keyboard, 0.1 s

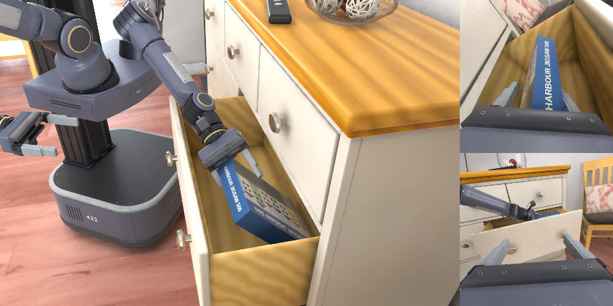R -392 476 745, 99 8 -7, -8 5 -100, 110. L 30 565 680, 49 48 -73, -81 56 -18, 75. Camera 737, 0 58 82, 100 0 0

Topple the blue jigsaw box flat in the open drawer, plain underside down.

L> a6 r1 s1 k1 j3
